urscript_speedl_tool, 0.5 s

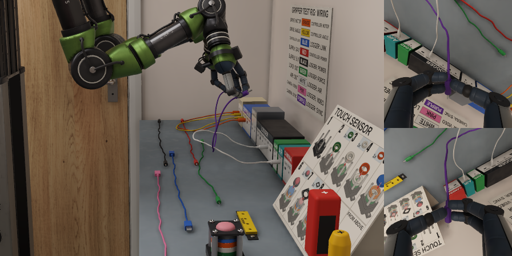R 134 264 1442, 44 89 13, 23 -25 94, 3, tips 0 -10 126, 12 9 130, -12 11 131. L 123 314 1809, 39 92 -5, -49 25 84, 4, tips 0 12 127, 12 -9 129, -12 -10 130. Base. Camera 527, 0 23 97, 100 -1 0

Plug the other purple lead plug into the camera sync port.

speedl(in_tool([-0.011, 0.016, -0.009, -0.01, 0.03, -0.09]), a=5) # right
rq_move(255) # right
set_thumb([0.000, 0.000, 0.000]) # right
set_index([0.000, 0.000, 0.000]) # right
set_middle([0.000, 0.000, 0.000]) # right
speedl(in_tool([-0.025, -0.035, -0.062, -0.10, 0.26, 0.68]), a=5) # left
rq_move(255) # left
set_thumb([0.000, 0.000, 0.000]) # left
set_index([0.000, 0.000, 0.000]) # left
set_middle([0.000, 0.000, 0.000]) # left
set_base([0.000, 0.000, 0.000])
